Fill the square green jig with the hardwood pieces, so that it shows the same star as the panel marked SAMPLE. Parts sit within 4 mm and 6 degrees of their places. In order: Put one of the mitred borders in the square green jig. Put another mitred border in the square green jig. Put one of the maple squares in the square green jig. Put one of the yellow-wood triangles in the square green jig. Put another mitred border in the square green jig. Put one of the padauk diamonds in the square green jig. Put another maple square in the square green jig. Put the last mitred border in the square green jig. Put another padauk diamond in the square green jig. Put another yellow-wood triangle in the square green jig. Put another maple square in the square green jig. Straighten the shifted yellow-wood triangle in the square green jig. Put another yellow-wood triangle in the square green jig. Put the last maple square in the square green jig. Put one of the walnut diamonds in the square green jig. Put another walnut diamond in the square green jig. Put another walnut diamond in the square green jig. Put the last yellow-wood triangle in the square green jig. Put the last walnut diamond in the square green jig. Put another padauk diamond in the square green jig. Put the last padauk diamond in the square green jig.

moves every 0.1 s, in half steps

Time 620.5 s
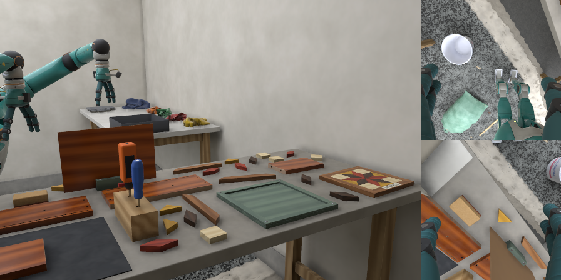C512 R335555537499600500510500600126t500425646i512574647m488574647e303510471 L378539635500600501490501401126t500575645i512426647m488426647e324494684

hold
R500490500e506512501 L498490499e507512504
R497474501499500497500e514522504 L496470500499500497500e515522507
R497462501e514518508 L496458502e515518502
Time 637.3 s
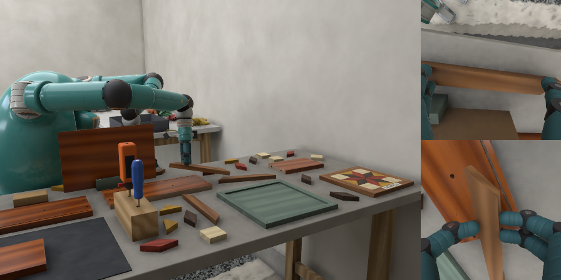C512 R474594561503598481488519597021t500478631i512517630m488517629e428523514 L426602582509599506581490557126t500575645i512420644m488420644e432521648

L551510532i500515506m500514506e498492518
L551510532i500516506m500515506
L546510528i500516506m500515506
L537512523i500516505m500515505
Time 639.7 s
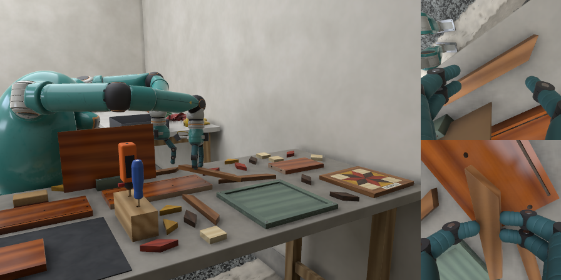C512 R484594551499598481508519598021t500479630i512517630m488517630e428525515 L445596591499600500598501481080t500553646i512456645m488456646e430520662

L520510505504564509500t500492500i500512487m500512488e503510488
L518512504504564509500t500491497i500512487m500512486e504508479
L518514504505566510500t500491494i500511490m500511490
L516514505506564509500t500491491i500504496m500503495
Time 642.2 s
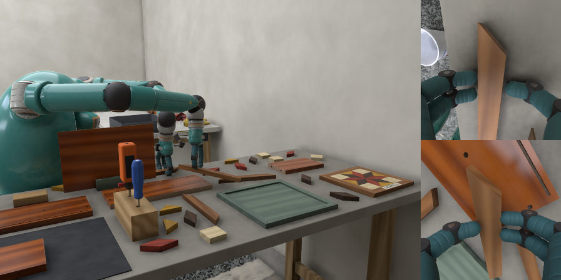C512 R484594551500598481508519598021t500479629i512518630m488518631e428525515 L450609592492599515546517413031t500525629i512477631m488477631e432530651

Li500505500m500505500
Lt500498500i500505500m500505500
Lt500502500i500505500m500501500
Lt500497498i500503498m500503498
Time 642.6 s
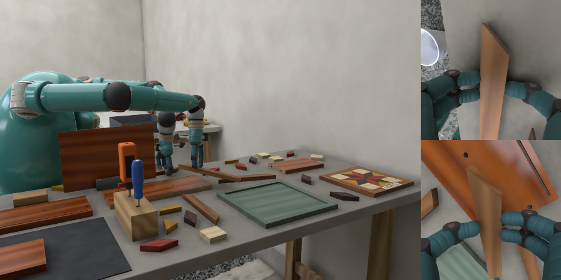C512 R484594551500598481508519598021t500479629i512518631m488518631e428525515 L450609592492599515546517413026t500524630i512482631m488481631e432530651

Lt500491495i500506496m500507496
Lt500487493i500508495m500510495
L500492500t500488494m500509496
L500480500t500487494i500509497m500510497
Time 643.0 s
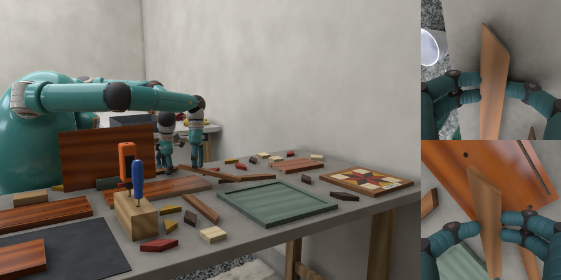C512 R484594551500598481508519598021t500479629i512518631m488518631e428525515 L450608592492599515546517413023t500523629i512483629m488483629e432529651

L502468508500496500500t500486494
L504458524500488500500
L510458548500478500500i500509497m500510496
L517464576498466499500
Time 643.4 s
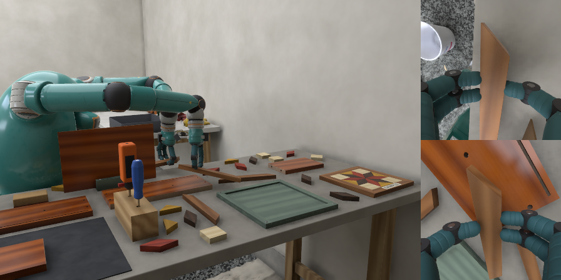C512 R484594551500598481508519598021t500479629i512518631m488518631e428525515 L451599600491599514557516419022t500522630i512483630m488483630e431524657

L524472590497456501500
L537476596497452501500
L553482589500452500500
L570488574500452500500
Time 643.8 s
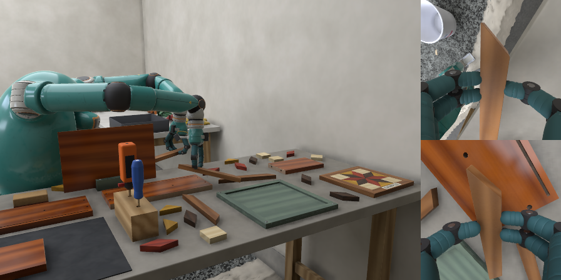C512 R484594551500598481508519598021t500479629i512518631m488518631e428525515 L461595619487599508582515444022t500522630i512483630m488483630e428521674

R501500498 L576494556498456499500
L574498543498462499500
L563500532501470498500
L550500522501476498500
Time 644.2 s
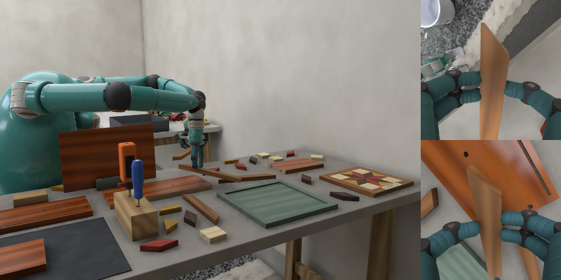C512 R484594551500598481508519598021t500479629i512518631m488518631e428525515 L476594628486599503594514469022t500522630i512483630m488483630e428523674

L534500514501484498500
L515500507
hold
L500500500498500499500
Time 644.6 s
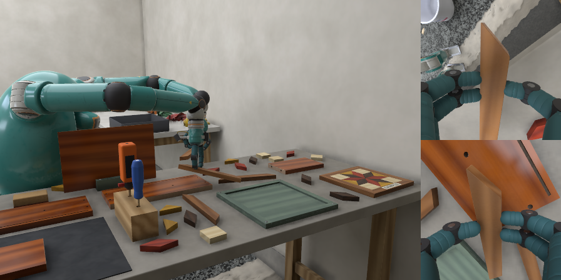C512 R484594551500598481508519598021t500479629i512518631m488518631e428525515 L479594629487599503595514473022t500522630i512483630m488483630e428524672

Rt500512492i500490496m500490495
hold
B501501498
B505504492
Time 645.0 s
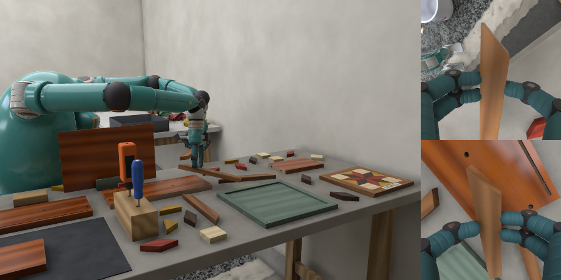C512 R484594550500598481508519598021t500479629i512518631m488518631e428525515 L479594629487599502595513473022t500522630i512483630m488483630e429524673

Lt500486492i500509497 B511509483
B518514473
B525519465
B530522458
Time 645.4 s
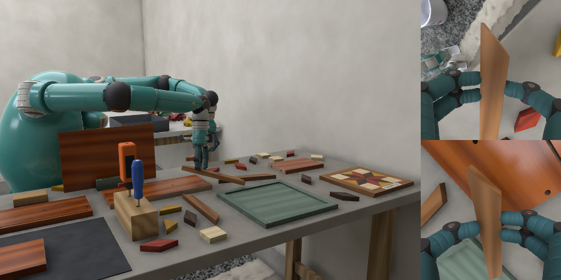C512 R489594544498598481517519597021t500479629i512518631m488518631e430525513 L491594622487599503593513464022t500522630i512483630m488483630e442524671

L502502501 B534525451
B538528445
B542530440
B545531436
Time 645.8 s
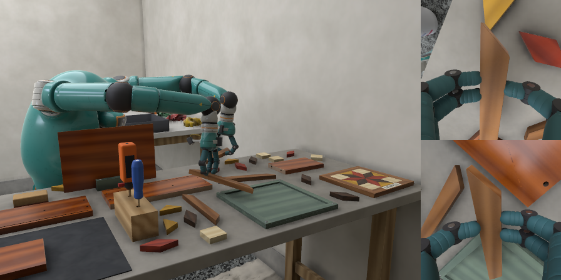C512 R496594529495598481533519592021t500479629i512518631m488518631e432525510 L512594607488599505585513449022t500522630i512483630m488483630e471524663

B546533433
B547534432
B547533432
B547532433
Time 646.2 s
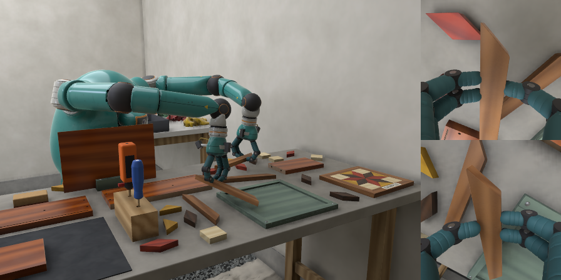C512 R502594511491598483552519583021t500479629i512518631m488518631e435525505 L533594583489599508572513432022t500522630i512483630m488483630e504524647

R501500498502500501500 B545532436
B542530440
R499500502 B539528444
B535525450
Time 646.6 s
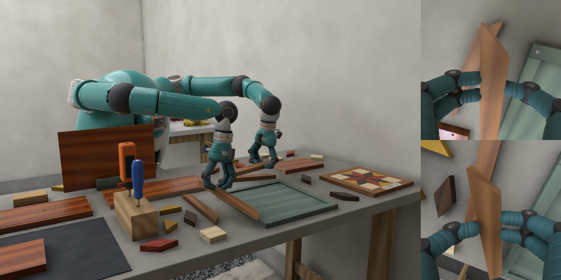C512 R503594496488598485565519574021t500479629i512518631m488518631e437525500 L546594562491599510560513421022t500522630i512483630m488483630e531524627

B530522456
B524518464
B518514472
B512510481
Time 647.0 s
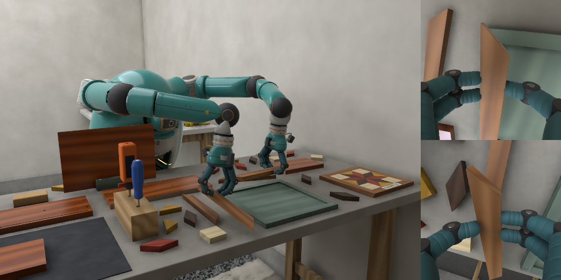C512 R503594484486598487573519565021t500479629i512518631m488518631e437525497 L553594545492599511550513415022t500522630i512483630m488483630e546524612

B507506490
hold
hold
hold
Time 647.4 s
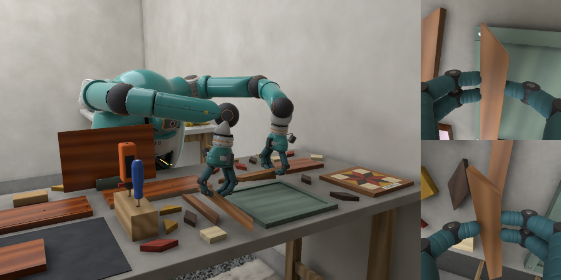C512 R502594484486598487574519565021t500479629i512518631m488518631e437525497 L553594543492599511549513414022t500522630i512483630m488483630e548524610

hold
hold
L493514496497500501500
L484526492
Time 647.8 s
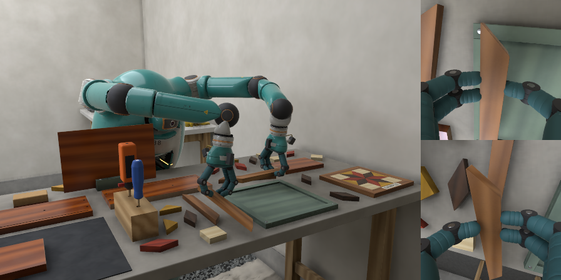C512 R502594483486598487574519565021t500479629i512518631m488518631e437525497 L553595543492599510549512414022t500522630i512483630m488483630e548524610

L480532490497502501500
L481530488496502500500
L484526492
L489518495497500501500
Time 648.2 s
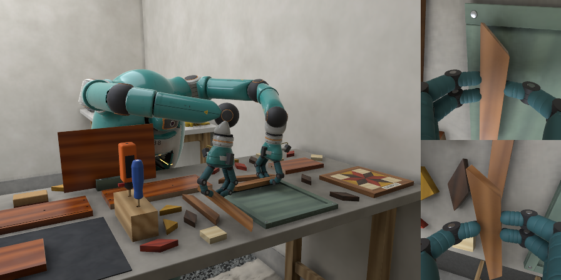C512 R502594484486598487574519565021t500479629i512518631m488518631e437525497 L549602541492599508549511413022t500522630i512483630m488483630e547528609

L495512497t500486491i500508498
L498508499
L500508500
L500510500
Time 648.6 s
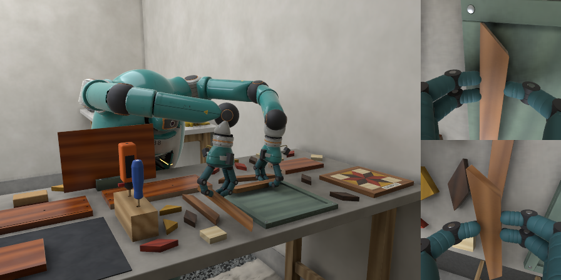C512 R502594484486598487574519565021t500479629i512518631m488518631e437525497 L548605540492599507549510413022t500522630i512482630m488482631e547529609

L500508500
L499506502
L498504503
L497502505
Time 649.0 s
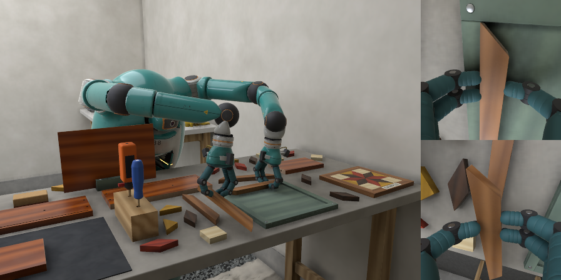C512 R502594483486598487574519565021t500479629i512518631m488518631e437525497 L548606541492599507548510413022t500522630i512482630m488482631e547530609

L498500503
hold
hold
R512500522500504500500 Lt500493496i500505499m500505498
R527502545500508500500 L499498502t500499500i500501500m500501500
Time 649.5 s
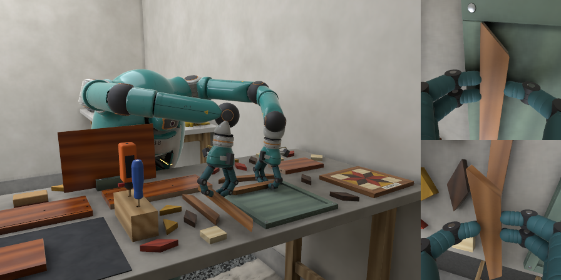C512 R503594484486598487574519564021t500479629i512518631m488518631e438525498 L548606541492599507548510413022t500522630i512482630m488482631e547530609

R535504561500510500500 L499496502t500502500i500499500m500499500
R540506569498512499500 L500496500t500503500i500497500m500497500
R544512574498514499500 L500494500t500503499i500496499m500496499
R544516574500514500500 L500492500t500506500i500491500m500491500
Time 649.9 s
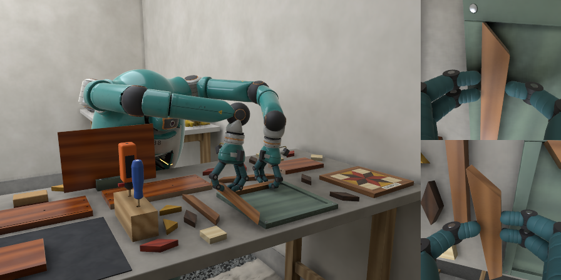C512 R512596500485598488580519557021t500479629i512518631m488518631e447527505 L548605541492599507548510413028t500525630i512480631m488480631e548530609

R539518566500512500500e544510543 L500486500t500509500i500489500m500489500
R534518556500512500500e536508541 L501478503t500506500m500491500
R525516546501508498500e528510531 L502474523500492500500
R518514535500506500500 L505478545498482499500
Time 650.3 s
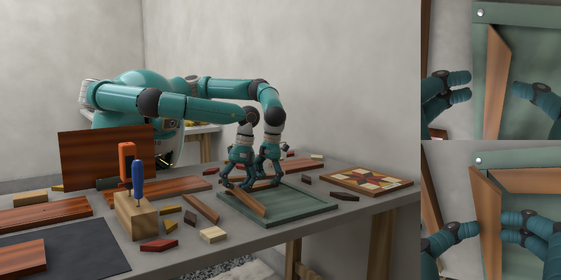C512 R519599512484598490584519550021t500479629i512518631m488518630e456530513 L548602542492599507549510414045t500533630i512470631m488470631e549527612

R510508518500504500500 L511482570498472499500
L513488590501464498500t500499500
L511490601499458497500
L510490605499458497500
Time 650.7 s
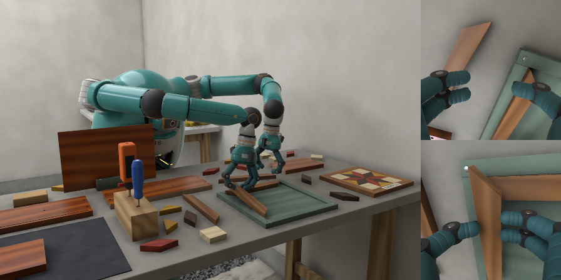C512 R521601515483598490586519548021t500479629i512518631m488518630e457531515 L550598562493600503571507430046t500532630i512469631m488469631e556522632

L514490607501458498500
L514490607501456498500
L511492608501456498500
Rt500512493i500490494m500490495 L511494608501456498500e484472605
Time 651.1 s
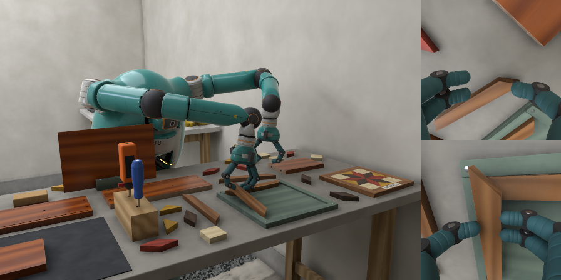C512 R521601515484598490586519548021t500479629i512518631m488518630e457531515 L552596585494600500590506458046t500532630i512469631m488469631e556516657

L513496609501458498500e476470600
L514498607501458498500
L514502607501456498500
L513504609502456497500
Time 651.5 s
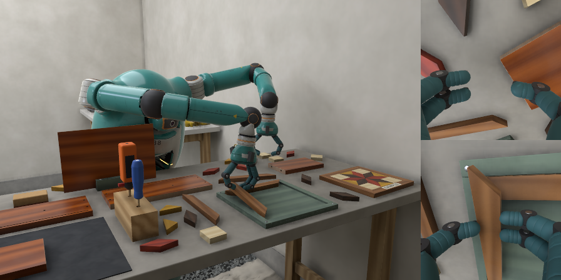C512 R521601515484598490586519548021t500479630i512518631m488517630e457531515 L555596609496600498599504490046t500532630i512469631m488469631e549511679

L511504608502458497500
L511506608504458498500
L512506606504458498500
L512506602501460498500
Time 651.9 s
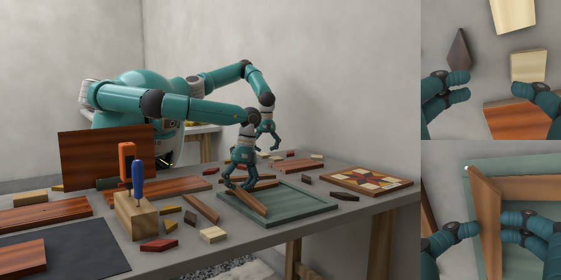C512 R521601515484598490586519548021t500479630i512518631m488517630e457531515 L558597633499600499597502523046t500532630i512469631m488469631e537506697

L510506591501464498500
L508506578503468499500
L507504561503476499500
L507502546503482499500
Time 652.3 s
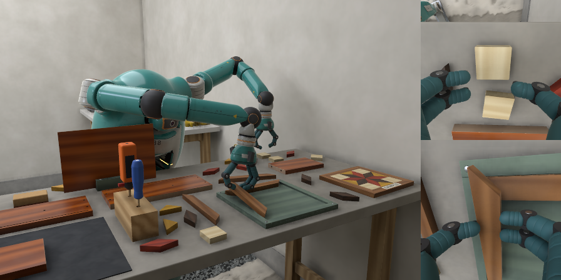C512 R521601515484598490585519548021t500479630i512518631m488517630e457531515 L559598650499600499589501545046t500532630i512469631m488469631e528502706

L503502525501490498500
hold
hold
hold
hold
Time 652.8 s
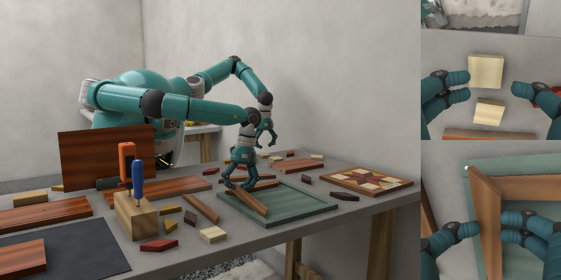C512 R521601515484598490585519548021t500479630i512518631m488517630e457531515 L560599653500600500587500549046t500532630i512469631m488469631e526501707

R502500492501500498500 L494520494500502500500t500502502i500497503m500497503
R503502483502498497500 L488538488t500506507i500494508m500494508
R502504482502498497500 L492542490500502500500t500506507i500494507
R501504487 L497534498i500495505m500495505
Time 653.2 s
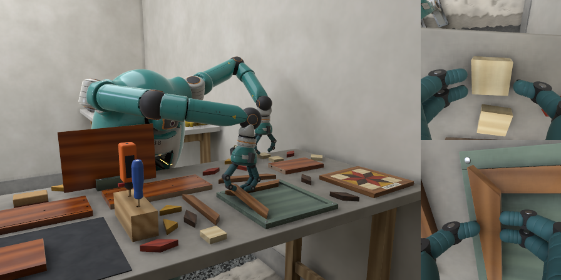C512 R521601512486599491585517549021t500479630i512518631m488517630e456531514 L558605652500600500588500548056t500537635i512464637m488463637e529503704

R501508494501500498500 L499520502i500498502m500498502
R501514498
L500500500
R500506500
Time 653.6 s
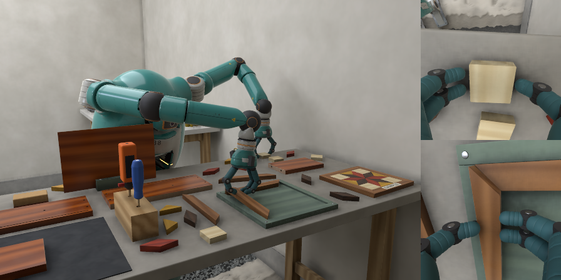C512 R521603511486599491586516549021t500479630i512517630m488517630e456532514 L558608652500600500588500548060t500538637i512462639m488461639e530503704

Lt500501501
R500504500
R500508500 Lt500501501
R500510500
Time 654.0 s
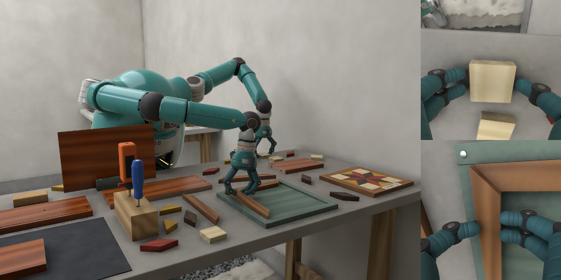C512 R521604511486599491586516549021t500479630i512517630m488517630e456533514 L558608652500600500588500548061t500539638i512462639m488461639e530503704

R500508500
R498506499
R497506498m500491497
hold
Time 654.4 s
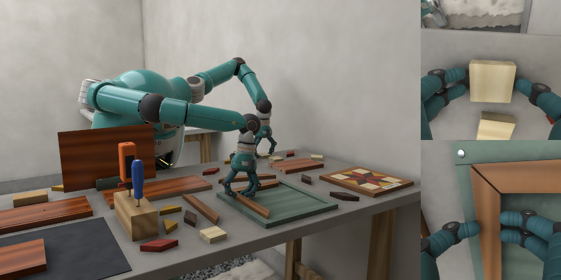C512 R521606511487599491586516549021t500479630i512517630m488517630e456534514 L558608652500600500588500548061t500539638i512462639m488461639e530503704

hold
R498500499
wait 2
Rt500507497i500495498m500496499 Lt500496495i500505493m500505493
R498498499t500499500i500499500m500499500 Lt500495493
Rt500498500i500501500m500501500 Li500505493m500505493
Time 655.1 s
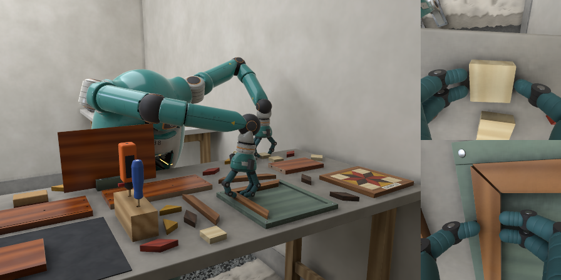C512 R521606511487599491586516549021t500479630i512517630m488517630e456534514 L558608652500600500588500548053t500536635i512466634m488466634e530503704

R498496499t500497500i500503500m500503500 Li500504496m500505496
R498496499t500496500i500505500m500505500 Lt500499498i500505498m500505498
R500492500t500493500i500509500m500509500 Lt500499498i500505499m500505499
R502484501t500490500i500511500m500511500 Lt500498499i500505500m500505500
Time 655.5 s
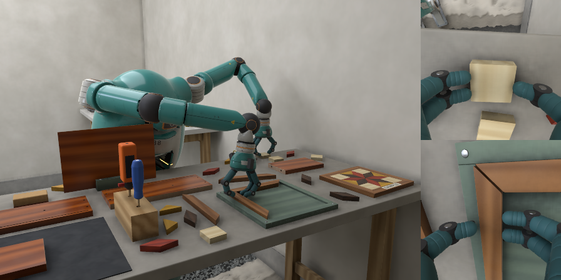C512 R521605511486599491586516549030t500475630i512522631m488522630e456533514 L558608652500600500588500548046t500534630i512471631m488471631e530503704

R497476501t500493501 Lt500500502i500502500m500502500
R478474501m500506501 Lt500497502i500502499m500502499
R455476500503502499500t500499500
R432480500503504499500t500500499e439474439 Lt500496498i500503499m500503499
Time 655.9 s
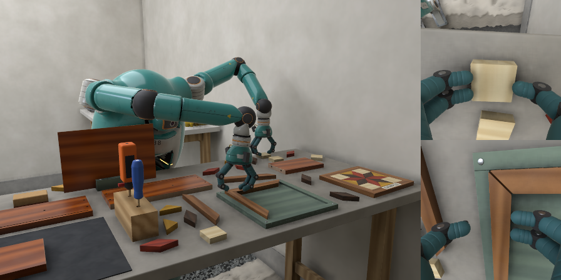C512 R517600511487599491586516549046t500468631i512530631m488530630e450530508 L558607652500600500588500548044t500534631i512472630m488472631e530503704

R414484499500504500500 L500500500t500496498
R402486498500506500500 L500492500
R398486501502506501500 L499480497
R396484501503506499500 L497466489500504500500t500495498m500504499e489500510
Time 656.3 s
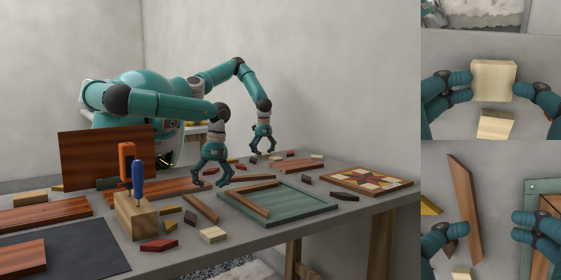C512 R498596511487599492588515546046t500468630i512531631m488531631e433525494 L558606652500600500588500548044t500533631i512472630m488472631e529503704

R394484500503506499500 L496460476500506500500
R395484499502506501500 L490470447500512500500t500494498i500505499m500505499
R397486500503506502500e411478473 L484486420502520501500
R400486499503506502500e409476479 L481492401502524501500
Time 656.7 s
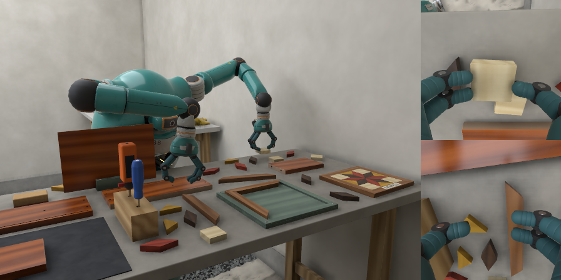C512 R472592511488599493590514542046t500468630i512531631m488531631e412520486 L556599641500600500592500539044t500533631i512472631m488472631e533504701

R402484498502506501500e411478488 L480490396499526502500t500493497i500506498m500506498
R413484500502506501500 L480488396497526501500
R425488500502504501500 L480492396499526502500t500491497i500507498m500507498
R442490499500504500500 L480494396500526500500
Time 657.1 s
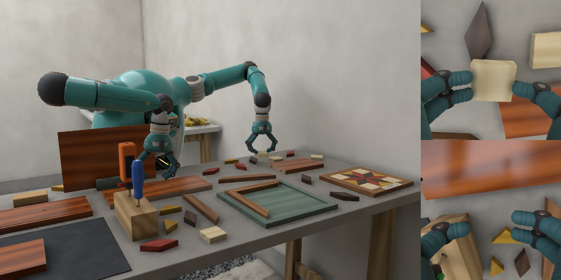C512 R452589511487599494591514538046t500468630i512531631m488531631e393516485 L552597618499600500598500520044t500533631i512472631m488472631e546509686

R458492500 L480492396500526500500
R477496500 L480492396500526500500t500490496i500508497m500508497e538512404
R491500499 L480494396499526502500
L480496396497526501500t500488496i500509497m500509497
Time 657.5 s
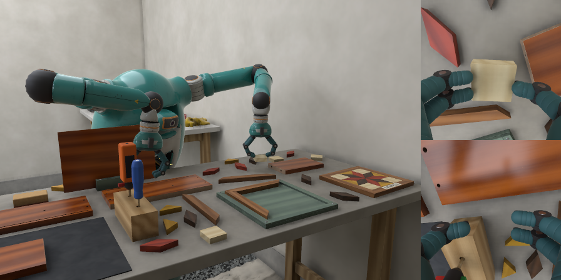C512 R446588511488599494592514537046t500468630i512531631m488531631e387514485 L548595598500600501600500503044t500533631i512472631m488472631e554513665

L479498398498526499500
L479496398500526500500t500487495i500510496m500510496
L478498395500528500500
L480500396498528499500e493510397
